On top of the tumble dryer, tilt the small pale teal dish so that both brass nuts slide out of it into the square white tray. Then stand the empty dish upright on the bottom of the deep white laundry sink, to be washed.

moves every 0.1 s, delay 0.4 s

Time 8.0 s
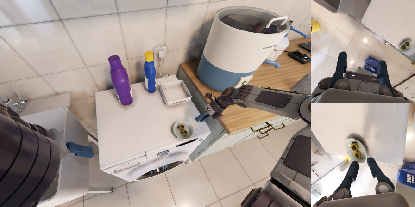C554 R555641324446582482578557525020e597558282 L455570261500600500583500556072e471531202

R488525495
R488522496
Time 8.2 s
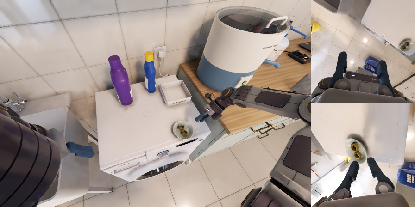C554 R555642324446582482578557525020e597559283 L455570261500600500583500556072e471531202

R490518496501500500500
R493513497
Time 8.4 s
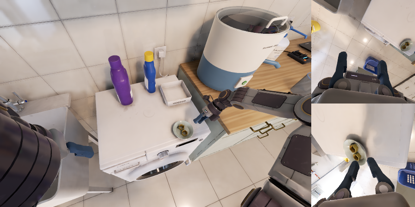C554 R553645324446582482578557525020e596560284 L455570261500600500583500556072e471531202

R495508498
hold
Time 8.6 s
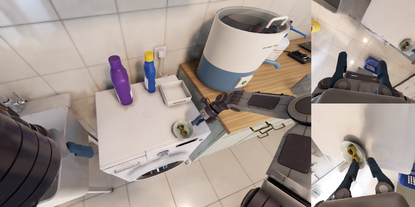C554 R551650323446582482578557525020e595563286 L455570261500600500583500556072e471531202

hold
hold
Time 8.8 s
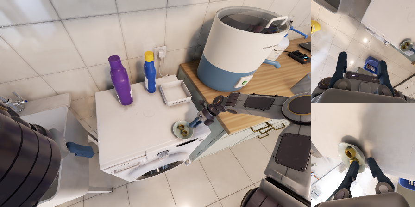C554 R549654322446582482578557525020e595565288 L455570261499600500583500556072e471531202

R500500500500500500480
hold
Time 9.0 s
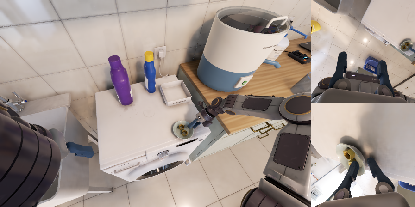C554 R548655322446582482578557526020e594566288 L455570261500600500583500556072e471531202

hold
hold
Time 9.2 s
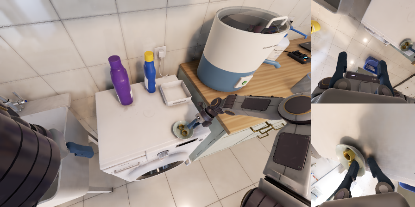C554 R548656322446582482578557526020e594566289 L455570261500600500583500556072e471531202

hold
hold
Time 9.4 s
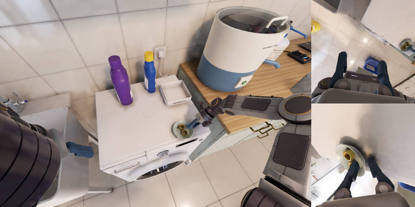C554 R548656322446582482578557526016e594566289 L455570261500600500583500556072e471531202

hold
hold
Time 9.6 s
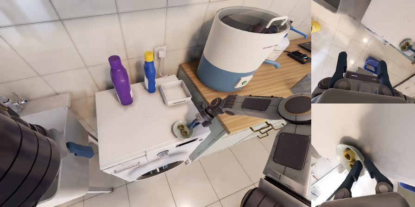C554 R548655322446582482578557526004e594566289 L455570261500600500583500556072e471531202

hold
hold
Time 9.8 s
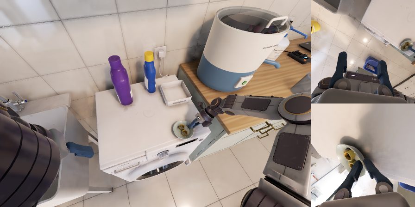C554 R548656322446582482578557526003e594566289 L455570261500600500583500556072e471531202

hold
hold
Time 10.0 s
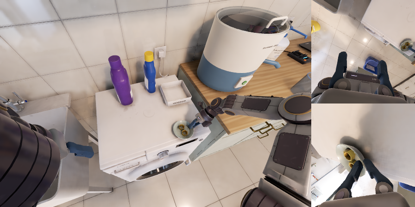C554 R548656322446582482578557526003e594566289 L455570261500600500583500556072e471531202

R501500500
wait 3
R501494500
R501486500
R500472500
R500461502
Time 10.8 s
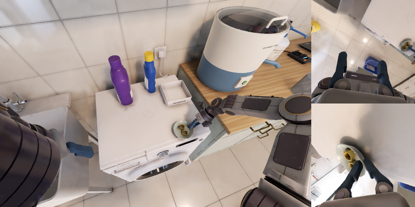C554 R548656322446582482578557526003e594566289 L455570261500600500583500556072e471531202

R502455512501503499500
R505457524503507497500
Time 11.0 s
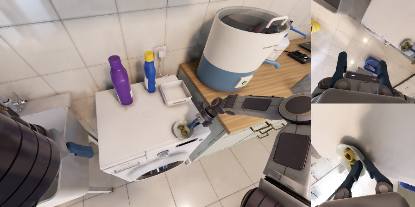C554 R548655322446582482578557526003e594566288 L455570261500600500583500556072e471531202

R508466538505513496500
R511475548506516494500
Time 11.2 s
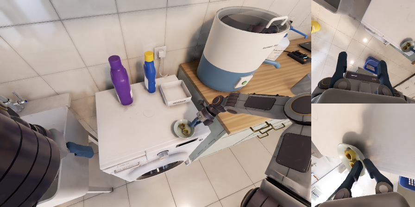C554 R548650322446582483578557526003e595563287 L455570261500600500583500556072e471531202

R511484553507519494500
R511489556508519493500
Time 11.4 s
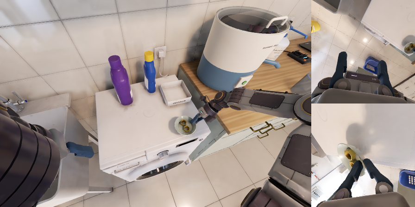C554 R549642324446583484579556525003e595559284 L455570261500600500583500556072e471531202

R510493556509520493500
R509495555509520493500
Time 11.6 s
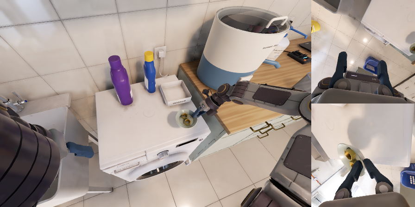C554 R550636330448585491582553520003e594556283 L455570261500600500583500556072e471531202

R508496555509520493500
R507497554509520493500
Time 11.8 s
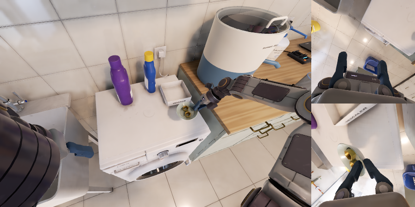C554 R552634339451587499586549513003e593556284 L455570261500600500583500556072e471531202

R507497554509520492500
R506497553509520492500
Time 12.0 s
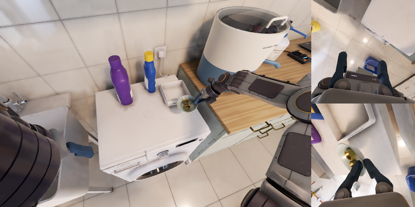C554 R554633349455589509589545505003e590557286 L455570261500600500583500556072e471531202

R504497552509519493500
R502498549508518493500
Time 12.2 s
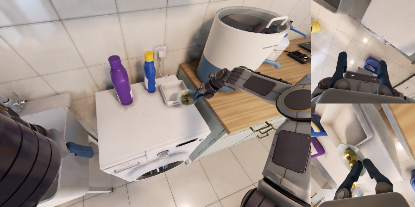C554 R556632358461590518591541496003e587558289 L455570261499600500583500556072e471531202

R501499540507515495500
R500500529505511496500
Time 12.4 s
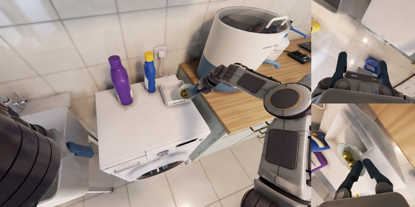C554 R557632367468591527592537487003e582560292 L455570261499600500583500556072e471531202

R500500516504506498500
R500500508
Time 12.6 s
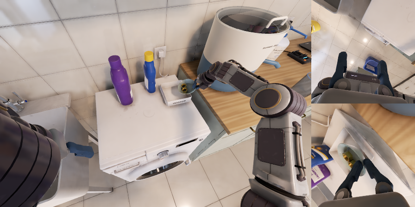C554 R558631376475591534592533479003e577563295 L455570261499600500583500556072e471531202

hold
hold
